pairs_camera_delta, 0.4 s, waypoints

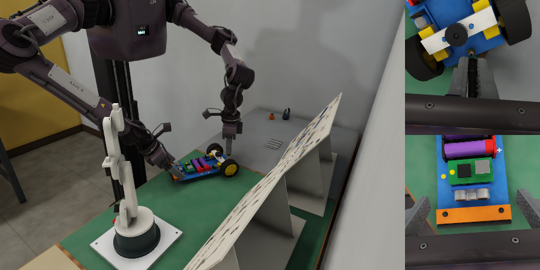R -94 115 883, 58 59 56, 38 42 -83, 110. L 100 56 941, 0 89 45, 14 -45 88, 10. Base. Camera 546, 0 -89 -45

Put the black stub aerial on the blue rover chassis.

R: position x=+16 y=+16 z=+16 rotation rx=-0.2 ry=+0.6 rz=+0.3 | L: position x=+0 y=+0 z=+0 rotation rx=-0.1 ry=+0.2 rz=+0.1 grip=-10 | base forward=+0 left=+0 turn_left=+0.0
